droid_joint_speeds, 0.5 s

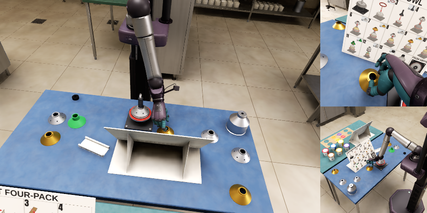R joints -10 71 14 99 9 -31 11, 552 235 55, 2 37 -93, 100 -6 0, 28, tips 16 17 106, 16 77 107, 7 44 74, -10 40 66, -21 39 60. Torso joints 887. Base. Camera 1306 211 893, -73 -2 -68, -9 99 7

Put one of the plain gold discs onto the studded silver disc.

[0.01, 0.00, 0.00, -0.01, -0.02, 0.02, 0.00, 0.70, 0.000, 0.000, 0.000, 0.000, 0.000, 0.000, 0.000, 0.000, 0.000, 0.000, 0.000, 0.000, 0.000, 0.000, 0.000, 0.000, 0.000, 0.000, 0.000]
